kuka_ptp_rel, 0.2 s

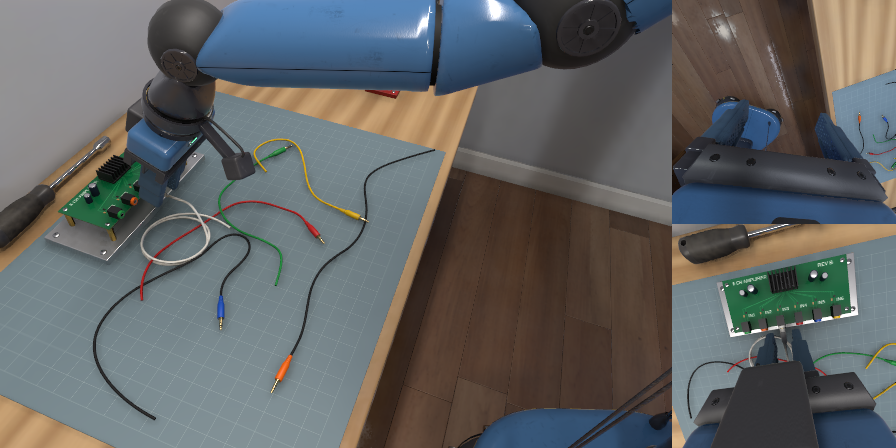R joints 37 35 50 -6 -63 15, 572 -614 55, 24 -30 -92, -77 -63 0, 24. L joints -29 23 95 1 -108 -139, 526 -38 183, 14 -9 -99, 19 -97 12, 94. Torso joints 765. Camera 625 -123 477, -37 -58 -73, -87 50 5

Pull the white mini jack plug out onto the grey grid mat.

R: PTP_REL {A1 0.04, A2 0.76, A3 -2.11, A4 -0.06, A5 1.32, A6 0.11}
L: PTP_REL {A1 0.00, A2 0.03, A3 -0.08, A4 0.00, A5 0.03, A6 0.00}
